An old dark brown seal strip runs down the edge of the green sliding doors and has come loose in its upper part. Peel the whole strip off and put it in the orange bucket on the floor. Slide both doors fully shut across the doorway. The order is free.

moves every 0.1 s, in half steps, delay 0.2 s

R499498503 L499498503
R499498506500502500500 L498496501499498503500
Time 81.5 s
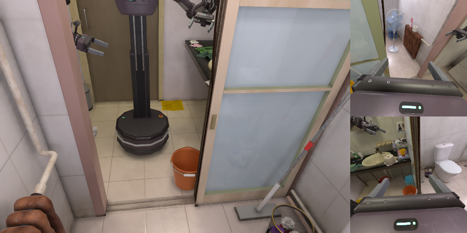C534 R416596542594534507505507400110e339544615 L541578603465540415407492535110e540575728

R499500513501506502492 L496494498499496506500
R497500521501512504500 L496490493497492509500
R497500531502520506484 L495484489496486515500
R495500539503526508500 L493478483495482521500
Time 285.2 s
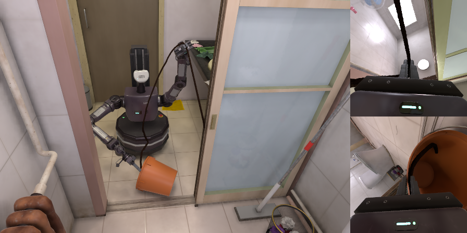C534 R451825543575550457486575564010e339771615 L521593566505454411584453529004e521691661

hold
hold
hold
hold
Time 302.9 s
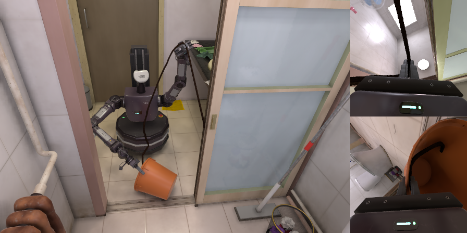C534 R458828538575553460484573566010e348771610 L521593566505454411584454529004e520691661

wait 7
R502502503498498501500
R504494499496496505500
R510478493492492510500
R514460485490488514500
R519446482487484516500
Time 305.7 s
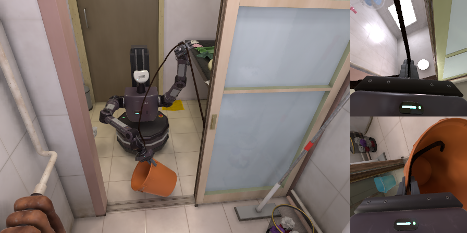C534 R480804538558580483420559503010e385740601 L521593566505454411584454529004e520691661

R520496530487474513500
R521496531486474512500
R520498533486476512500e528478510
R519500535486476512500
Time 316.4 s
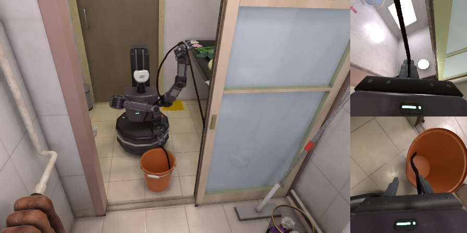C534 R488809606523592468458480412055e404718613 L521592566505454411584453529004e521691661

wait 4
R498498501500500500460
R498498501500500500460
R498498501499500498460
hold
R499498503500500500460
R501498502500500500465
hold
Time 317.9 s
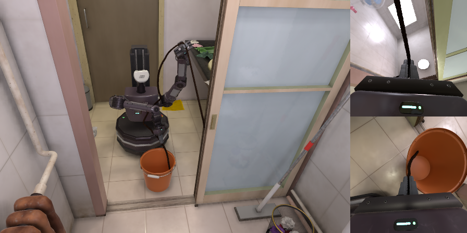C534 R488809606523592468457480412004e405718613 L521592566505454411584453529004e521691661

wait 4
R496488498501504497500 L492496503
R493478497502508496500 L488498503
R488464493503514493500 L482500502499502498500
R483450490505520489500 L478502500
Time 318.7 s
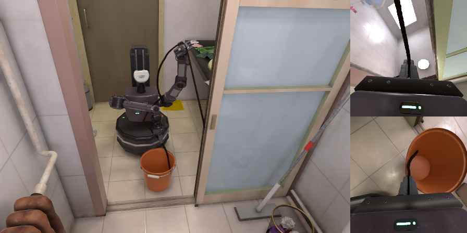C534 R487807606523592468455481413004e403718613 L520593566505454411584453529004e521692661

R479436487507526486500 L476504500500504500500
R477428484508530483500 L473506499
R477424484508530483500 L473508499
R477424484508530483500e454470514 L473508496499504498500
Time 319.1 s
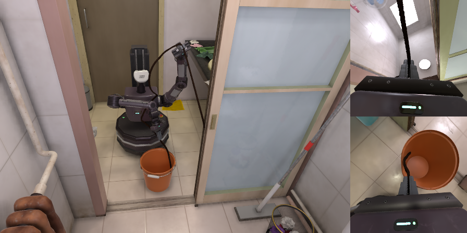C534 R483794603527591468438491422004e394714612 L516595565503454411584453527004e523693660

R477424484508532483500e456460525 L473508496
R476424482508532483500e457470519 L472510497500504500500
R476426482508530483500e460482512 L472510497
R476426482508530483500e462478519 L473510496502502499500
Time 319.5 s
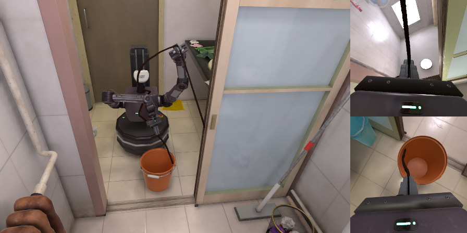C534 R478777599531589466421504439004e384707616 L511597564501454411585453525004e525694659

R473426482508530483500e460472527 L473510496502504499500
R469426482505530482500e458478524 L473510496
R459430482501530480500e447488521 L475510495502504499500
R446436481498528479500e432484532 L473508496e502502499
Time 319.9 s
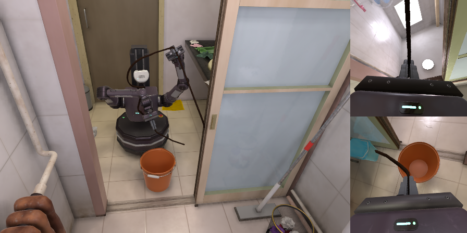C534 R472761595534586463411518459004e374702621 L506600563500455410585453523004e526695658

R432438481495526479500e420490535 L472508497500504500500e503502501
R423440482492526477500e412506531 L473508499
R419442480490526475500e413518528 L475510495502504499500
R416440480489524476500 L475510495
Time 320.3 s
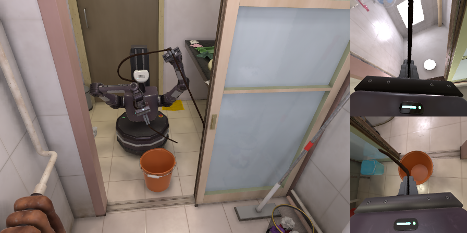C534 R458748591540578452408532476004e357701628 L501602562498456410585453521004e526695658

R416442480490524478500 L474510498
R416442480490526478500 L474510498501504502500
R416442480490526478500 L476508497
R416442482489524476500e436534538 L474508498502504499500
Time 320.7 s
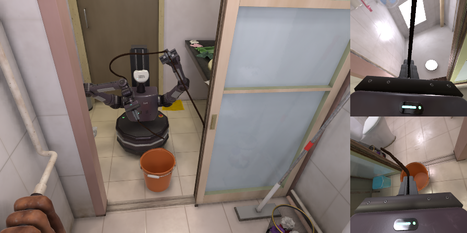C534 R440735586543567439412547490004e339707635 L496605561496457410586452519004e527696657

R412442487489522476500e439538541 L476508497
R412440492490520478500e444540538 L480506499500502500500
R411442497490518478500e450544536 L486504500500502500500
R409442501490518478500e453548537 L491500501
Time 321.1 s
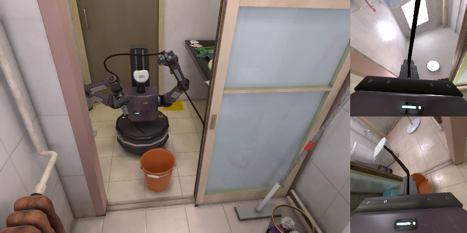C534 R421722583542554427421561500004e326715644 L491608559495458409586452517004e526697656

R410444503490518478500e459548535 L495498503
R410442503490516478500
R409442504490516478500
R409444504488516479500
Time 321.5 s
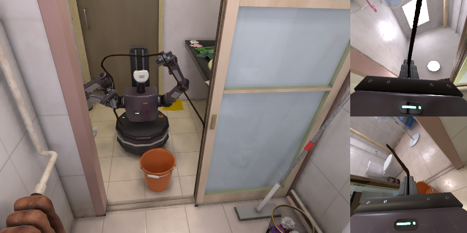C534 R401710583540541418433574504004e316726652 L490608559494458409586452517004e526697656

R409444504488518479500
R411442505491516480500e483526528
R420448503492514481500e485520532
R432456503490512482500e490520521
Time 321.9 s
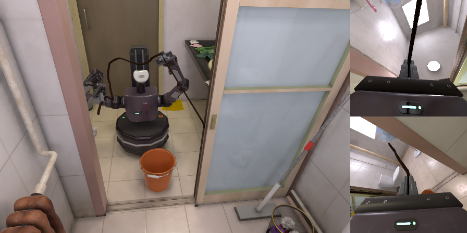C534 R380698584535528411446584505004e312734658 L490608559494458409586452517004e526697656

R452470501492510488500e494516509
R471480500496506493500
R487490502
R497496502
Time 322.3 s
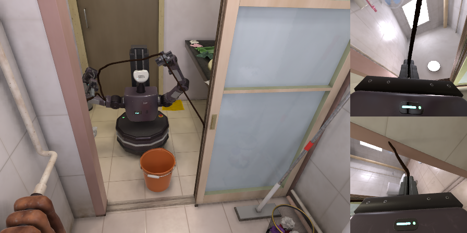C534 R369691584531520407454589504004e310737661 L490608559494458409586452517004e526697656

R501498502499500498500
hold
hold
hold
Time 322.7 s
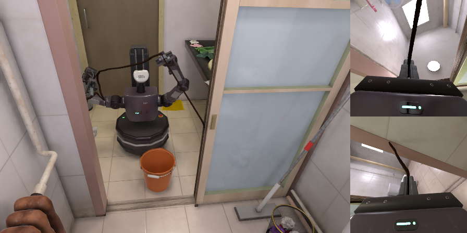C534 R368690584531520407455589504004e310738661 L490608559494458409586452517004e526697656

hold
hold
hold
hold
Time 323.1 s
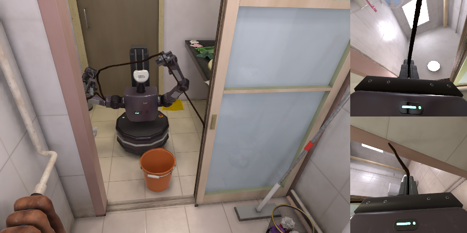C534 R368691584531520407455589504004e310738661 L490608559494458409586452517004e526697656

hold
hold
hold
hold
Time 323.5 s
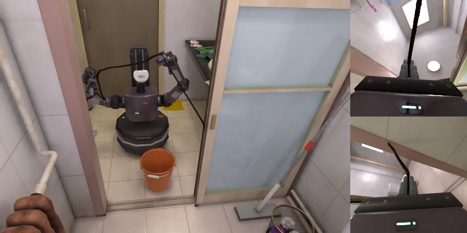C534 R368691584531520407455589504004e310738661 L490608559494458409586452517004e526697656

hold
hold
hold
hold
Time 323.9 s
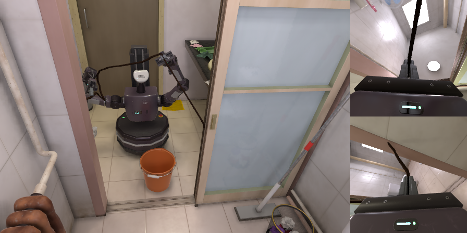C534 R368691584531520407455589504004e310738661 L490608559494458409586452517004e526697656

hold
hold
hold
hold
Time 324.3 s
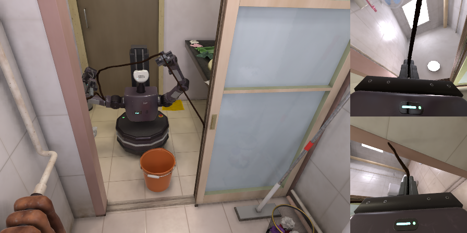C534 R368691584531520407455589504004e310738661 L490608559494458409586452517004e526697656

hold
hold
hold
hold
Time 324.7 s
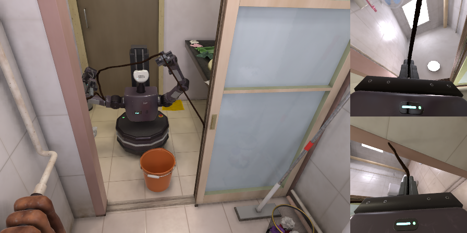C534 R368691584531520407455589504004e310738661 L490608559494458409586452517004e526697656

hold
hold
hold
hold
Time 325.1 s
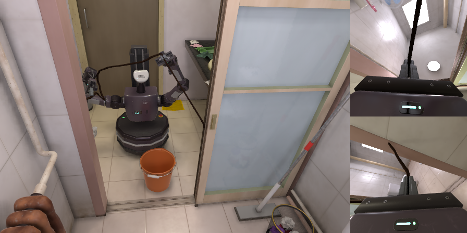C534 R368691584531520407455589504004e310738661 L490608559494458409586452517004e526697656

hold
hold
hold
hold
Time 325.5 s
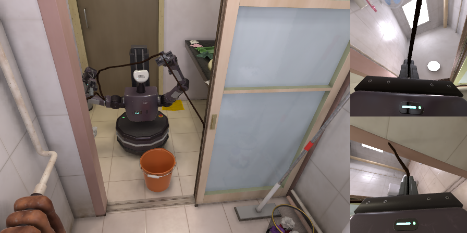C534 R368691584531520407455589504004e310738661 L490608559494458409586452517004e526697656

R507498500499500503500
R516500499500502507500
R531502496498502516500
R546504493496502522500
R558506490496504527500
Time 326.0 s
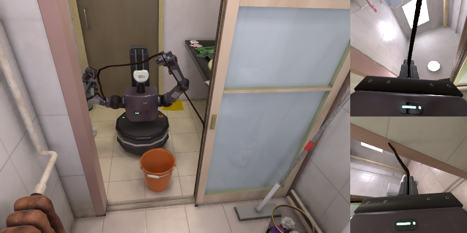C534 R371691583529521407451587504004e311734660 L490608559494458409586452517004e526697656

R563506486495504532500e526438492
R566506487495502535500
R566504487494502533500
R566506484495504532500
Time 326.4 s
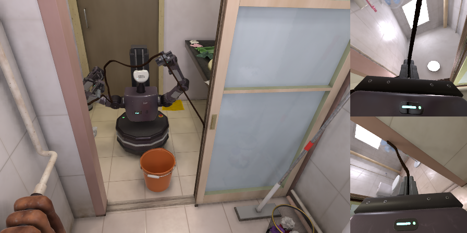C534 R384692580522524405433574503004e316722658 L490608559494458409586452517004e526697656

R566506484495504532500e550432488
R565504485494502533500e555434492
R563504486494502533500e559438491
R559506487496502529500e559444491
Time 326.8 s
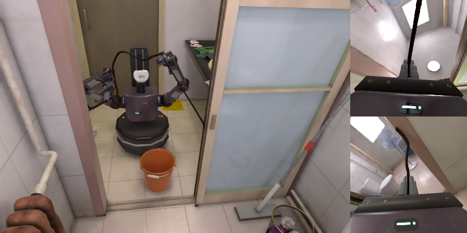C534 R398694576513525404417556503004e327707655 L490608559494458409586452517004e526697656

R551504490495502525500e553454493
R534502494498502518500e540470495
R519502497499500513500
R507500500
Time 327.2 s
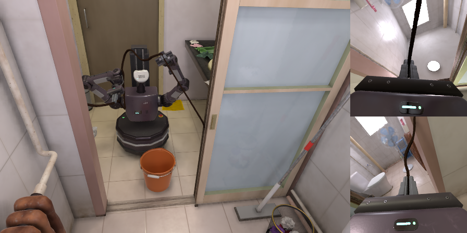C534 R411695573507523403407537503004e338697654 L490608559494458409586452517004e526697656

R501498502
hold
hold
hold
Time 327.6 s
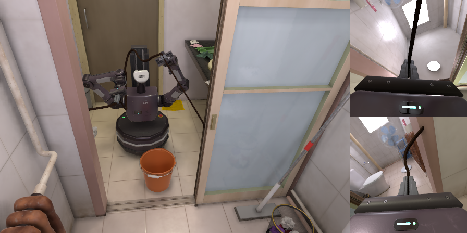C534 R412695573506523403406534503004e339696654 L490608559494458409586452517004e526697656

R499498503
hold
hold
hold
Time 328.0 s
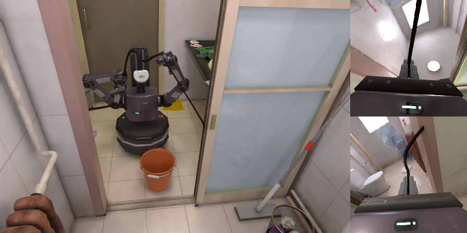C534 R412695573506523403406534503004e340696654 L490608559494458409586452517004e526697656

hold
hold
hold
hold
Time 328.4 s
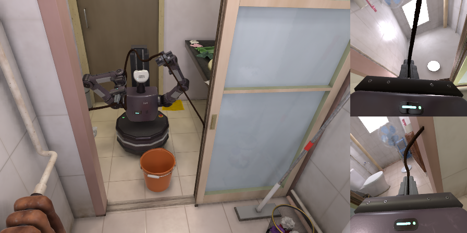C534 R412695573506523403406534503004e340696654 L490608559494458409586452517004e526697656

hold
hold
R496488505499500498500
R492476506497498495500
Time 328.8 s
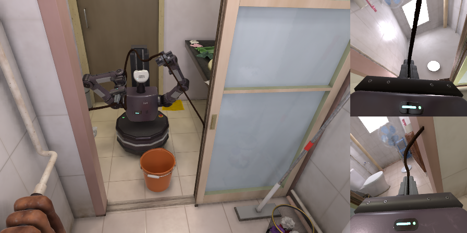C534 R412695573506523403406534503004e340696654 L490608559494458409586452517004e526697656

R485458510493496490500
R481442511491494487500
R476428514486490483500e468520514
R474418515484488480500
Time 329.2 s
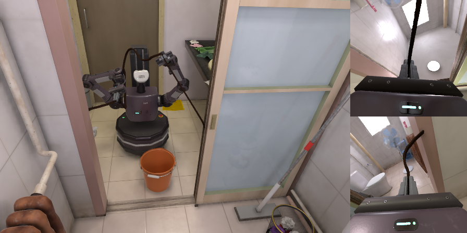C534 R410689574509520402408539500004e336698655 L490608559494458409586452517004e526697656

R472412516484490480500
R472412516485490478500e481526489
R478410517483490478500e486524476
R482410512481490479500e492518477
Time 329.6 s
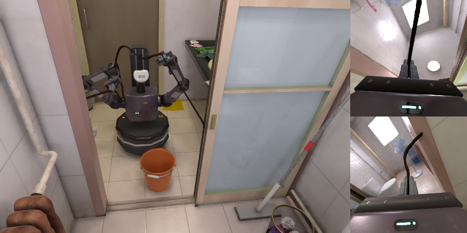C534 R405671577518507402415551488004e330703656 L490608559494458409586452517004e526697656

R491408511480490482500e500510478
R495406511479492483500e504506478
R498404511476492482500e509502474
R500404510476492482500e513500472
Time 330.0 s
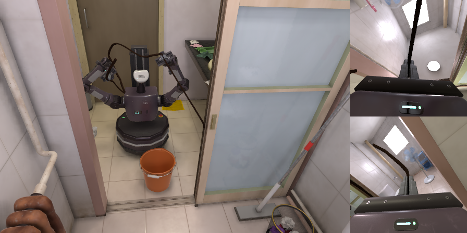C534 R401651580525491404425561474004e330705652 L490608559494458409586452517004e526697656

R500404510476492482500e518500469
R500406510476492482500e519500468
R500416510480494485500e519498470
R498428508481494486500
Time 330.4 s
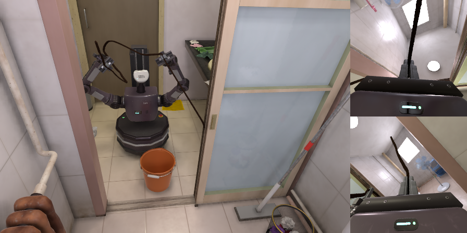C534 R401630581528471408434564460004e334705646 L490608559494458409586452517004e526697656

R498448508486496490500
R497466507491498494500
hold
hold
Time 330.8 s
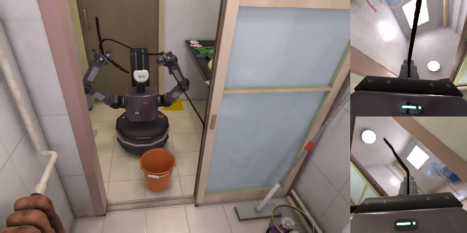C534 R401617582528458413442564451004e336704643 L490608559494458409586452517004e526697656

R499498503
R499498503499498498500
hold
hold
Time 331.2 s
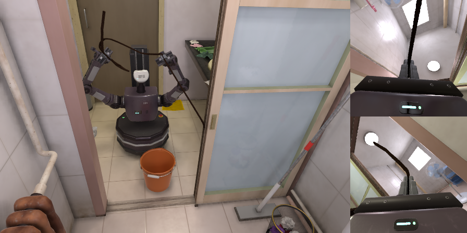C534 R401615583528457414442564450004e336704643 L490608559494458409586452517004e526697656

hold
hold
hold
hold
